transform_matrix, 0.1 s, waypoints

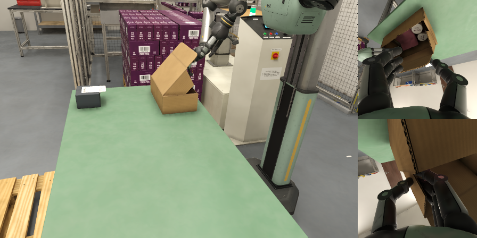R 582 -195 124, 83 48 -28, -45 87 19, 0, tips 0 -17 144, 23 0 146, 0 0 146, -23 0 147. L 486 54 287, 46 -21 -86, 56 83 9, 65, tips 0 43 145, 23 -40 147, 0 -40 147, -23 -40 147. Base. Camera 906 1181 587, -23 -85 -48, -97 24 4
right matrix: -0.332 -0.447 0.831 0.582 0.032 0.875 0.483 -0.195 -0.943 0.187 -0.276 0.124; gripper: 0.000; thumb: 0.000 -0.017 0.144; index: 0.023 0.000 0.146; middle: 0.000 0.000 0.146; ring: -0.023 0.000 0.147
left matrix: -0.692 0.556 0.461 0.486 0.523 0.826 -0.211 0.054 -0.498 0.095 -0.862 0.287; gripper: 0.065; thumb: 0.000 0.043 0.145; index: 0.023 -0.040 0.147; middle: 0.000 -0.040 0.147; ring: -0.023 -0.040 0.147
base: 0.000 0.000 0.000

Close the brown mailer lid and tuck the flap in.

right matrix: -0.334 -0.437 0.835 0.582 0.029 0.881 0.472 -0.196 -0.942 0.182 -0.281 0.123; thumb: 0.000 -0.012 0.142; index: 0.023 -0.001 0.145; middle: 0.000 -0.007 0.143; ring: -0.023 -0.006 0.143
left matrix: -0.629 0.707 0.323 0.493 0.677 0.702 -0.221 0.043 -0.383 0.080 -0.920 0.303; gripper: 0.066; thumb: 0.000 0.042 0.145; index: 0.023 -0.041 0.147; ring: -0.023 -0.041 0.147
